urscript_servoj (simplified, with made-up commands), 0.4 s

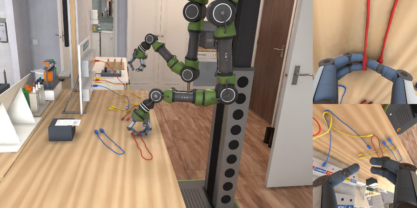R joints 34 -6 136 11 -87 -162, 422 -368 1033, 22 26 -94, -76 65 0, 21, tips 0 -20 130, 12 18 131, -12 19 131. L joints -10 -17 107 -12 -50 -154, 428 163 803, 4 -9 -99, 99 16 3, 6, tips 0 12 128, 12 -11 130, -12 -11 130. Torso joints 687. Base. Camera 541 1526 1429, -14 -94 -31, -99 13 5
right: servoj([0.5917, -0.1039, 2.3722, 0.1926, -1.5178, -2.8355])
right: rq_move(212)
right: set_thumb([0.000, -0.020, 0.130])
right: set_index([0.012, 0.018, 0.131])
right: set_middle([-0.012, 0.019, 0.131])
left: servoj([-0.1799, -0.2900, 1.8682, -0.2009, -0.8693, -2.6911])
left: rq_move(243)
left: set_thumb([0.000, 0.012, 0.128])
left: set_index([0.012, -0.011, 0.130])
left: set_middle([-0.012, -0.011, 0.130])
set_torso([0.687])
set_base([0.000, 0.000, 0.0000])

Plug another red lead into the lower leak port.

right: set_index([0.012, 0.019, 0.131])
left: servoj([-0.1813, -0.2953, 1.9539, -0.1894, -0.9482, -2.7092])
left: rq_move(255)
left: set_thumb([0.000, 0.008, 0.126])
left: set_index([0.012, -0.007, 0.128])
left: set_middle([-0.012, -0.008, 0.129])
set_base([0.000, 0.000, 0.0003])
